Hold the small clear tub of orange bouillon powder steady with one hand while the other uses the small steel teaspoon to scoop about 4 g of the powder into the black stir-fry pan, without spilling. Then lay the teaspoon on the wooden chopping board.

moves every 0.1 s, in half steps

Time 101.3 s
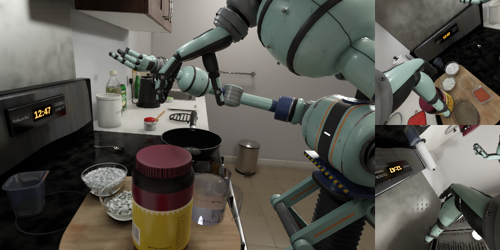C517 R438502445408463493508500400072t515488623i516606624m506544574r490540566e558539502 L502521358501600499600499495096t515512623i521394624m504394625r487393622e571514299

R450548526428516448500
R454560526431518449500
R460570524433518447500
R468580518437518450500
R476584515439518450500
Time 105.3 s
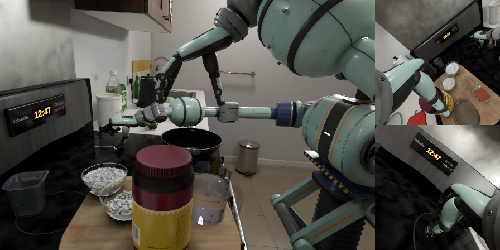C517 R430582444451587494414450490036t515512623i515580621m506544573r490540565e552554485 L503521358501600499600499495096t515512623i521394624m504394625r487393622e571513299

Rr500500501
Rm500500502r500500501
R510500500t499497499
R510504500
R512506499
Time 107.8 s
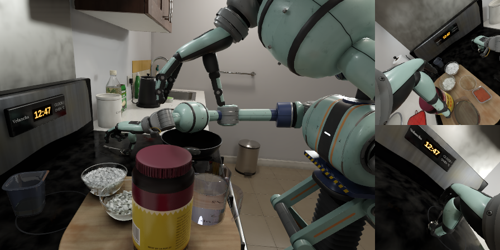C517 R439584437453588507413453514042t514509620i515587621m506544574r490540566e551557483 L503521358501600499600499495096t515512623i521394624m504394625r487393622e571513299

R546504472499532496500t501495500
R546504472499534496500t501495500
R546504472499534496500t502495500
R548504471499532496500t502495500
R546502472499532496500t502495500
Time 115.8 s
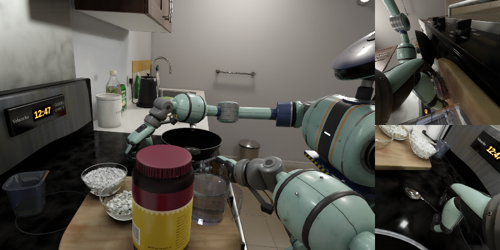C517 R461593431500600500419500442014t517527606i517567607m506544574r490540566e552555487 L511583384409542506494500400052t515499624i515407625m506457575r490460566e581555281

hold
hold
R506498501
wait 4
R506500501i499500501
hold
hold
R506502501
hold
hold
Rt500503500i500497500
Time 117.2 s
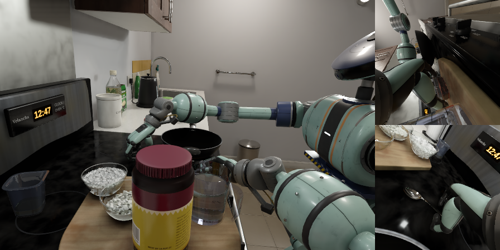C517 R461593431500600500419500442014t517527606i517567608m506544574r490540566e552555487 L511583384409542506494500400052t515499624i515407625m506457575r490460566e581555281

Rt500505500i500495500
hold
Ri500495500
Ri500496500
Rt500501500i500496500
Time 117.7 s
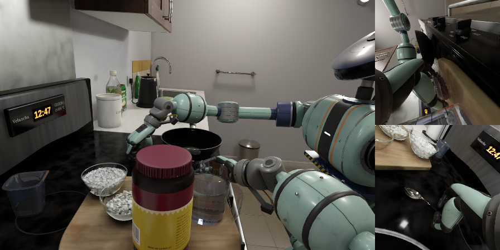C517 R461593431500600500419500442006t517532606i518561607m506543574r490540566e552555487 L511583384409542506494500400052t515499624i515407625m506457575r490460566e581555281

Rt500502500i500496500
Rt500503500i500496501
Rt500504500i500496501
Ri500496501
Rt500503500i500495500
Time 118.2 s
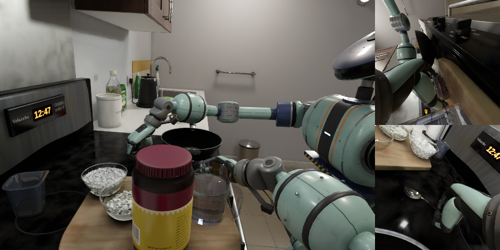C517 R461593431500600500419500442000t517536606i519556608m506543574r490540566e552555487 L511583384409542506494500400052t515499624i515407625m506457575r490460566e581555281

Rt500501500i500498500
Rt500500499i500499499m500500499
Rt501502498i501497498m500500497r500500497
R506500501t501503498
Rt501504498i501496499m500500497r500500497
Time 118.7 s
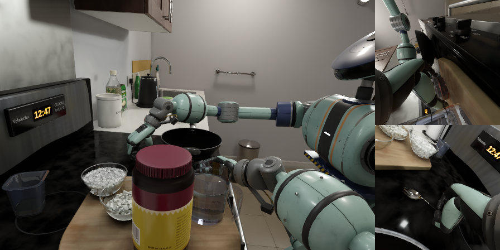C517 R461593431500600500419501442000t518536606i519554607m506544572r490540563e552555487 L511583384409542506494500400052t515499624i515407625m506457575r490460566e581555281

Rm500500497r500500497
Rt500503499i500497499m500500497
Rm500500497r500500497
R507496500m500500497 Lt500495500i500503500
R507490500 Lt500492500i500507500
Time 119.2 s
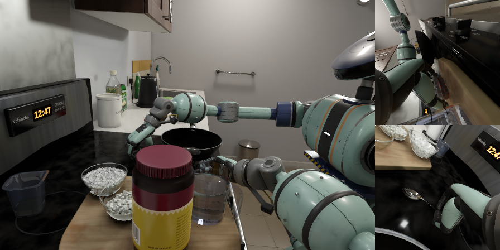C517 R462593431501600501419501442000t518536606i519554607m506544567r490540560e552555487 L510583384409542506494500400049t515497624i515409625m506457575r490460566e581555281

R504480499t500504499m500501498r500501499 Lt500489500i500510500
R504470499 Lt500489500i500511500
R507460500 Lt500495500i500506500
R507446500 Lt500497500i500505500
R507434500i501496498r500501499 Lt500499500i500503500
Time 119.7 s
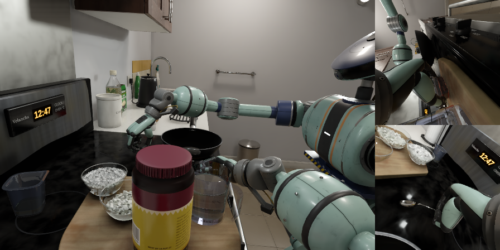C517 R461585431500600501419501442000t517538606i519554608m506545565r490541559e552551486 L510583384409542506494500400035t515487624i515419625m506457575r490460566e581555281

R507432500 Lt500494500i501507500m500500498r500500498
R506446498 Lt500492499i501508499m500500497r500500497
R506472498500502500500 Lm500500497r500500497
R506492501 Lt500490499i500509499m500500497r500500497
Lm500500497r500500497
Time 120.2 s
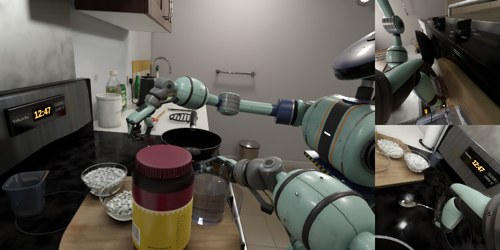C517 R461574431500600501418501442000t517537606i519554608m506545565r490542558e551545485 L510583384409542506494500400033t515487624i515421625m506456571r490460562e581555281

Lm500500497r500500497
hold
R508496497 Lm500500497r500499497
R519486482503492510500
R532474459504486522500
R545464443504480529500e502500513 Lm500500497r500499498
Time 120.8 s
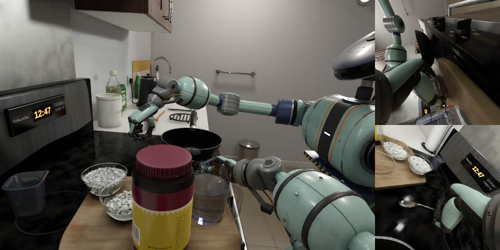C517 R464572427493600502421495438000t517537606i519554608m506545565r490542558e552546488 L510583384409542506494500400033t515486624i515420625m506456566r490459558e581555281

R552456435505478534500
R554452431504476536500
R556456430503476535500 Lm500499498r500499499
R555456433500476534500
R555456433497474537500
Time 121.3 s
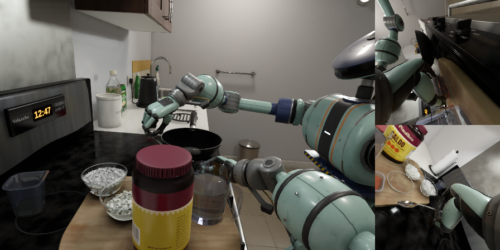C517 R476560409461592500441475423000t517537606i519554608m506545565r490542558e554545493 L510583384409542506494500400033t515486624i515420625m506456563r490457556e581555281

R554458431496474535500
R553460433496476535500
R545480443495480531500
R536506457495484524500
R521524475495490514500
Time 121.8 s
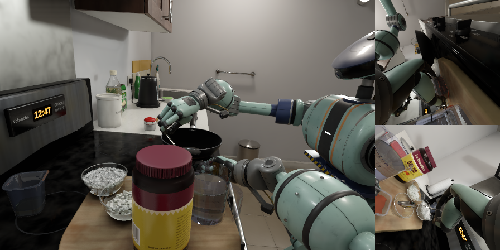C517 R487553393437576487467458416000t517538606i519554608m506545565r490542558e554549494 L511583384409542506494500400033t515486624i515420625m506455562r490457556e581555281

R510530490
R504522499t501502499i500495497
hold
R504500499
hold
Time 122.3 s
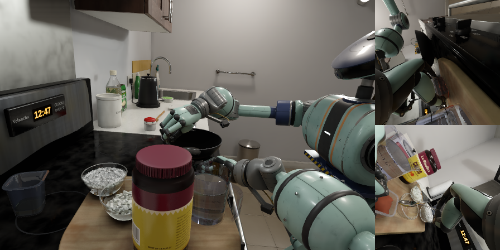C517 R487557392435575484469456416000t518537606i519553608m506545565r490542558e554553494 L510583384409542506494500400033t515486624i515420625m506455562r490457556e581555281

hold
hold
R513506501504494505500
R521512502507488513500
R524516500510490517500
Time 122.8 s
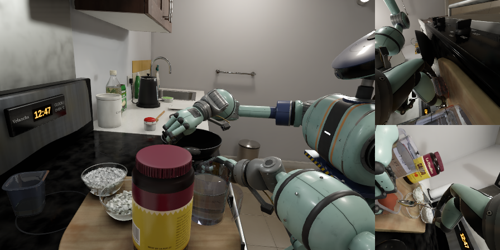C517 R490559392432571483476457413000t518537606i519553608m506545565r490542558e555554496 L510583384409542506494500400033t515486624i515420625m506455562r490457556e581555281

R525516494511494519500
R522518489510498517500
R517522490509502513500
R514522492507504507500
R511522495505504504500e497512490
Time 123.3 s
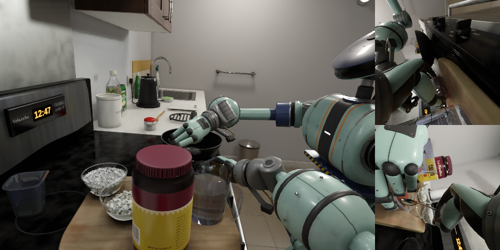C517 R493564390424564489480461410000t518537606i519553608m506545565r490542558e555559495 L510583384409542506494500400033t515486624i515420625m506455562r490457556e581555281

R508520497502506496500e496506488
R506516498499510486500
R503512498496510481500
R499510498495510479500
R499512498495510476500
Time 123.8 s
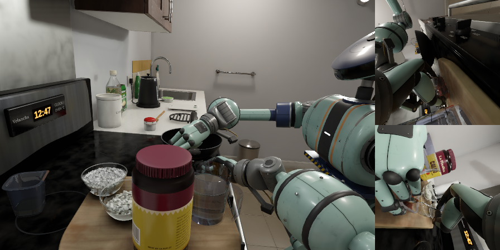C517 R493568390433574493468463413000t518537606i519553608m506545565r490542558e554559492 L511583384409542506494500400033t515486624i515420625m506455562r490457556e581555281

R497512500495508476500
R497512500495508476500
R498510501495508476500
R498512501494506477500
R497514502490504480500
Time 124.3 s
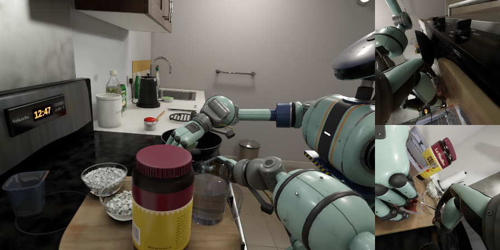C517 R493573390451587493455467417000t518537606i519553608m506545565r490542558e553558489 L511583384409542506494500400033t515486624i515420625m506455562r490457556e581555281

R495514504489502478500
R495514504489500478500
R497512502488500479500
R497508502486500481500
R497500502483498483500
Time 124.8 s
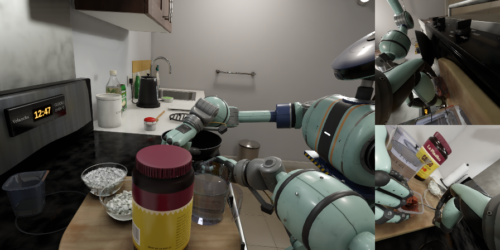C517 R491576390468593482448467421000t518537606i519553608m506545565r490542558e554561490 L511583384409542506494500400033t515486624i515420625m506455562r490457556e581555281

R496494505481496484500
R495492506478496486500
R495492506478496486500e504516502
R495494506478496486500
R493494507478496486500
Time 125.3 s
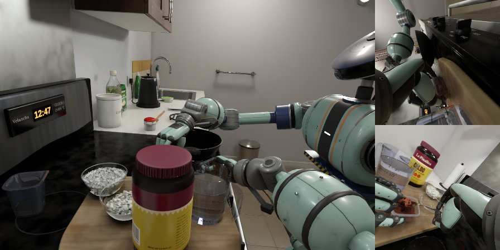C517 R489575391482591463447459426000t518537606i519553608m506545565r490542558e555565492 L510583384409542506494500400033t515486624i515420625m506455562r490457556e581555281

R490494510479498485500
R488492511481498484500
R489490508481498484500
R490492507483498487500
R496494505490500493500
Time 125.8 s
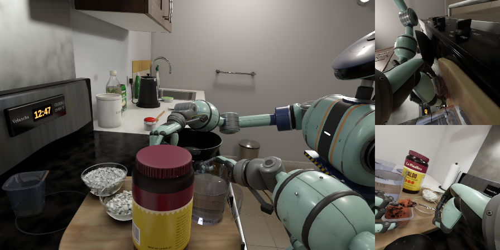C517 R486573393493586449443455432000t518537606i519553608m506545565r490542558e556569492 L510583384409542506494500400033t515486624i515420625m506455562r490457556e581555281

hold
hold
hold
hold
hold
hold
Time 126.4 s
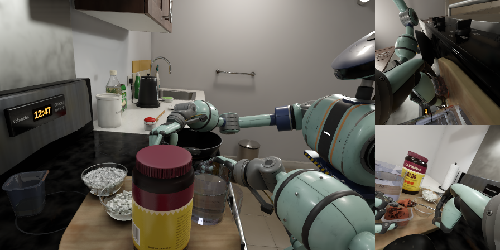C517 R486573394494585448442454432000t518537606i519553608m506545565r490542558e556570492 L510583384409542506494500400033t515486624i515420625m506455562r490457556e581555281

R506478501
R505460504
R504452526501498502500
R505460555502496503500
R505472583502494503500
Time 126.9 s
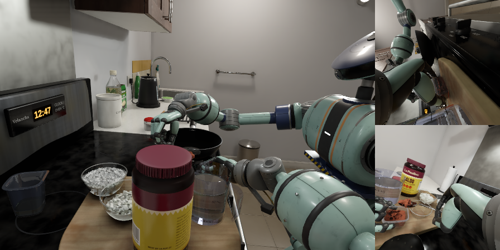C517 R486565399494585448443454431000t518537606i519553608m506545565r490542558e556566495 L510583384409542506494500400033t515486624i515420625m506455562r490457556e581555281

R507486596502492503500
R506494601501490504500e519504543
R506494601502490506500
R506494601504492505500
R506494601502492503500
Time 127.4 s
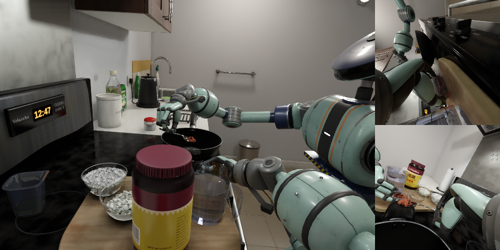C517 R487563428494586450452454426000t518537606i519553608m506545565r490542558e563566510 L510583384409542506494500400033t515486624i515420625m506455562r490457556e581555281

R506494601501492504500
R505494600502492506500
R507494596504492509500
R510492586507492517500
R516490560510494527500e515496521
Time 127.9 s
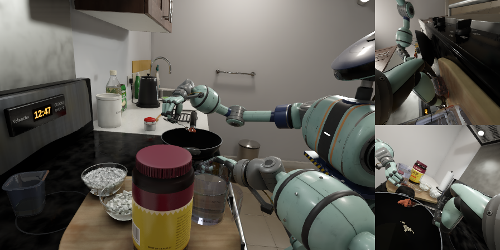C517 R488562453487587453462452421000t518537606i519553608m506545565r490542558e570567520 L510583384409542506494500400033t515486624i515420625m506455562r490457556e581555281

R521488532514496537500
R523488511517498544500
R523488498517498547500
R524490492517498547500
R526488491514498547500
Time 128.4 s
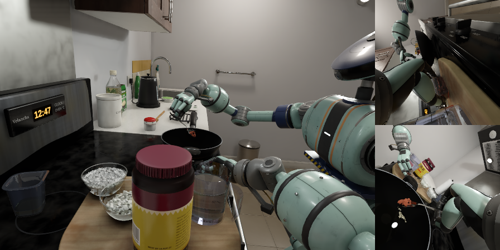C517 R492559455452581466483453413000t518537606i519553608m506545565r490542558e579569528 L510583384409542506494500400033t515486624i515420625m506455562r490457556e581555281

R530490491514498547500
R533490491515500548500
R535490490517500547500
R536490489517500547500
R537492486515498548500e527514513
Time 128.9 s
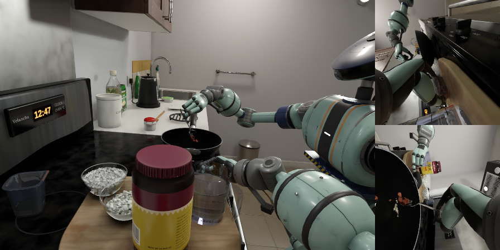C517 R499556453421557476502464407000t518537606i519553608m506545565r490542558e588573535 L510583384409542506494500400033t515486624i515420625m506455562r490457556e581555281

R538496488515498548500
R538498488516500546500
R539500486516500546500
R535500487513500542500
R530500491512498533500
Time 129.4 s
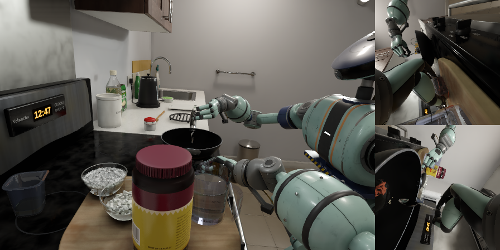C517 R507554450405527481513479403000t518537606i519553608m506545565r490542558e599576539 L511583384409542506494500400033t515486624i515420625m506455562r490457556e581555281

R518498494507498520500
hold
hold
hold
hold
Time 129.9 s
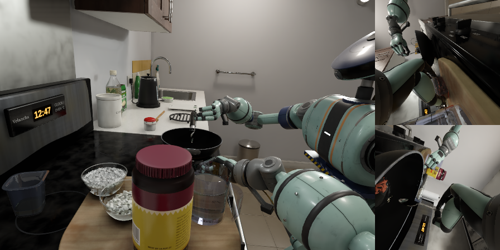C517 R509554450404519481516483403000t518537606i519553608m506545565r490542558e600577540 L510583384409542506494500400033t515486624i515420625m506455562r490457556e581555281

hold
hold
R504498499500502500500
hold
R506496498 Lt501493500i501508500
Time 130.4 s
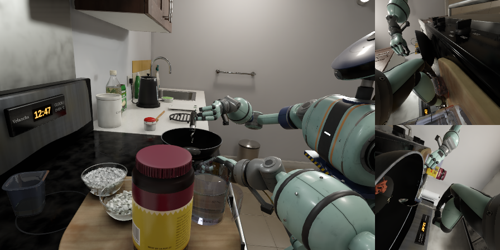C517 R509554450404519482515483403000t518537606i519553608m506545565r490542558e600577540 L510583384409542506494500400033t515486624i515420625m506455562r490457556e581555281

R504474499 Lt500497500i500503500
R503448498 Lt500501500i500499500
R506438484500512493500
R511444470498528484500 Lt500501500i500499500
R512462459498540477500 Lt500501500i500499500
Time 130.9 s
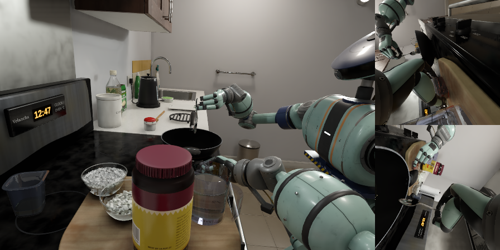C517 R510542447404527494501482402000t518537606i519553608m506545565r490542558e591575535 L510583384409542506494500400036t515488624i515418625m506455562r490457556e581555281

R512484455496548474500 Lt500503500i500497500
R513500453496552474500 Lt500506500i500494500m500501503r500501502
R513506453496552474500 L503496500t500509500i500491500m500501507r500502506
R513510453493550473500 L504482499t500509500i500492500m500502507r500503507
R513510453491550474500 L507464500m500500506r500502506
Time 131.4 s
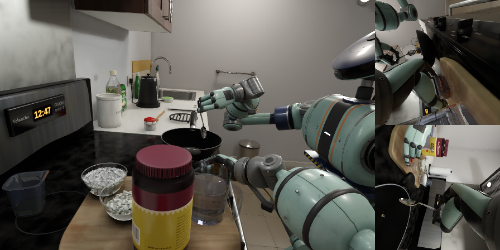C517 R512545436420551532454481413000t518537606i519553608m506545565r490542558e564570510 L511581384409542506494500400050t515498624i514409625m506457569r490460562e581555281

R512512455490552475500 L509448499m500500505r500500505
R512512455486552478500 L510436500503498498500m500499504
R510510459487544482500e468462422 L507432500506490491500
R507508465487538485500e482408481 L506430498508482484500r500500501
R506508474485538486500 L505426496512480479500
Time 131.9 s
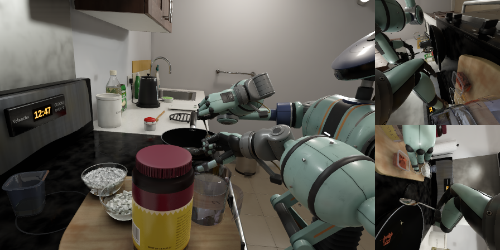C517 R514548426448568551421483441000t518537606i519553608m506545565r490542558e552556487 L512565383413549500503505400051t515499624i514408625m506456574r490459566e580546281

R509508474481544487500e501360494 L506414491517474476500
R511512470478550486500e507370475 L507404485521468470500
R509508469473552487500e510394463 L507404473521464468500
R510510466472550488500e509426451 L505410459520464466500
R510510466471550491500e508446450 L504420440520464466500
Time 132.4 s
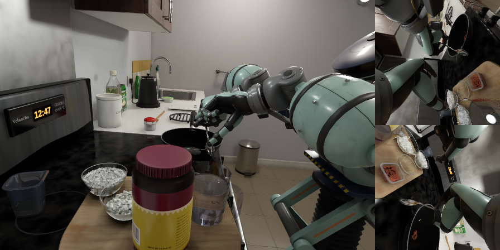C517 R517552417477583551403486479000t518537606i519553608m506545565r490542558e554524479 L513544377430570488532516407052t515500624i514408625m506456574r490460566e578533284

R510512463470550492500e507462448 L504432420523466466500
R509510461469550495500e508470453 L504442403522466469500
R511512460470548497500e509472454 L503452394519466469500
R512514462470548499500e513468456 L503454392518468470500
R511514465470548502500e516466457 L502456390518468470500
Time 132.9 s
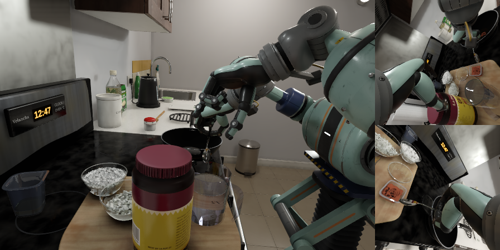C517 R520557406503595530405493532000t518537606i519553608m506545565r490542558e557513466 L514529349461591486566517427052t515500624i514408625m506456574r490460566e588529279

R511514465469548505500e514472458 L502458390518468470500
R512512462471550508500e505494459 L502458390518468470500
R515514462473550510500e495516462 L502458390519468472500
R516516464474548511500 L502460390519468472500
R516516464476548515500 L502462397517470473500
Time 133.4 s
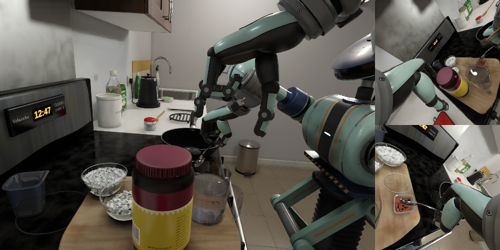C517 R523562395503600503429500571000t518537606i519553608m506545565r490542558e559510457 L515519320491599496588506452052t515500624i514408625m506456574r490460566e592528277

R516516464478550518500e495522462 L502468414512474476500
R516516464478550521500e505504459 L503480449507484485500
R518518463478548521500e508502460 L503492483
R515526459480546520500
R508534457483540517500
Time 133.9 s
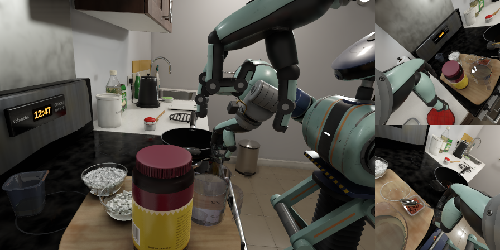C517 R526568384484598487466507594000t518537606i519553608m506545565r490542558e561511447 L515516311500600500592500461052t515500624i514408625m506456574r490460566e591525278

R499540461488526511500e490548458
R495540469495512506500e488550467
R492536479e492540471
R494530485
R499518491
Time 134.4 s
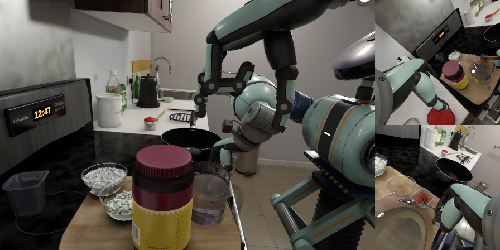C517 R524577377479597485474509596000t518537606i519553608m506545565r490542558e560519439 L515516311500600500592500461052t515500624i514408625m506456574r490460566e591525278

R502506496500500500500
hold
hold
hold
hold
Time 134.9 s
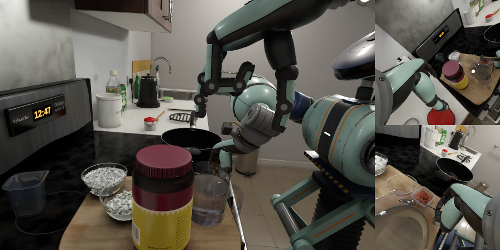C517 R523578377479597485474509596000t518537606i519553608m506545565r490542558e560520438 L515516311500600500592500461052t515500624i514408625m506456574r490460566e591525278

R502508499
R500518497
R500526497
R500528500e489536498
R502526499e489538498
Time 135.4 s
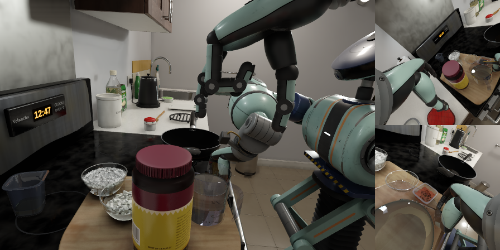C517 R523583377479597485474509596000t518537606i519553608m506545565r490542558e558523437 L515516311500600500592500461052t515500624i514408625m506456574r490460566e591525278

R503520500e490536500
R503510500e493526500
hold
hold
hold
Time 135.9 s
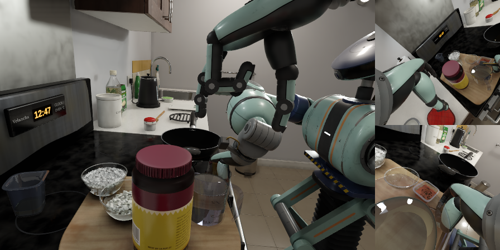C517 R523585376479597485474509596000t518537606i519553608m506545565r490542558e557527438 L515516311500600500592500461052t515500624i514408625m506456574r490460566e591525278

hold
R504502499
R504506499
R503510500
R503510500
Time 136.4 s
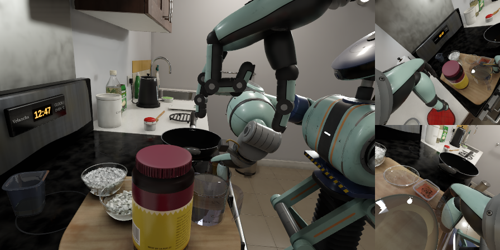C517 R523587376479597485474509596000t518537606i519553608m506545565r490542558e557528437 L515516311500600500592500461052t515500624i514408625m506456574r490460566e591525278

R503508500
R503508500
R503508500
R503508500
R503498500 L503500500
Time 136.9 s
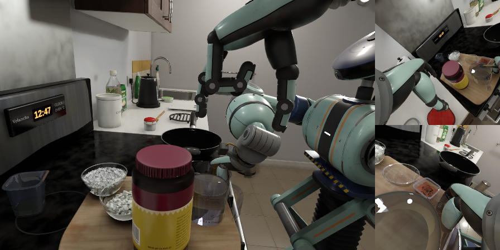C517 R523589376479597485475509596000t518536606i519553607m506545565r490542558e557529437 L515516311500600500592500461052t515500624i514408625m506456574r490460566e591525278

hold
R503498500
hold
hold
hold
